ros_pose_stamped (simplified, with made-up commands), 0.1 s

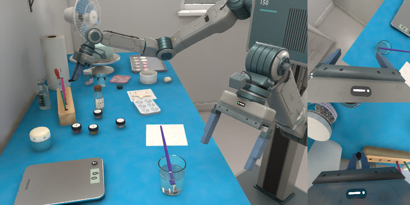R 706 -645 76, 53 -1 -85, 1 100 0, 14. L 731 240 177, 48 0 -88, 0 -100 0, 110. Camera 1172 546 542, -55 -71 -44, -79 61 0
right_pose: {position: {x: 0.7055, y: -0.6447, z: 0.0763}, orientation: {x: 0.003, y: 0.961, z: -0.003, w: 0.277}}
right_gripper: {position: 0.0141}
left_pose: {position: {x: 0.7314, y: 0.2399, z: 0.1770}, orientation: {x: -0.969, y: -0.001, z: -0.247, w: 0.001}}
left_gripper: {position: 0.1100}

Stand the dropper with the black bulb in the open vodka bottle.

right_pose: {position: {x: 0.7052, y: -0.6449, z: 0.0788}, orientation: {x: 0.003, y: 0.961, z: -0.003, w: 0.277}}
right_gripper: {position: 0.0115}
left_pose: {position: {x: 0.7316, y: 0.2398, z: 0.1769}, orientation: {x: -0.969, y: -0.001, z: -0.247, w: 0.001}}
